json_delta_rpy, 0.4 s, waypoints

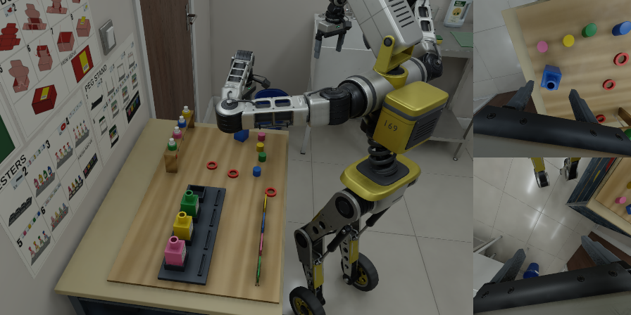R 389 -110 295, 0 0 -100, 0 100 0, 110. L 414 280 138, -1 1 -100, -39 92 1, 70. Base. Camera -541 986 899, 62 -45 -64, -57 -82 2

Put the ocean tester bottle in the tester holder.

{"right": {"position": {"x": -0.3, "y": 0.2, "z": 0.1}}, "left": {"position": {"x": 1.4, "y": -1.4, "z": -70.4}, "rotation": {"roll": -0.2, "pitch": -0.1, "yaw": -1.3}}, "base": {"forward": -0.1, "left": 0.0, "turn_left": 0.0}}
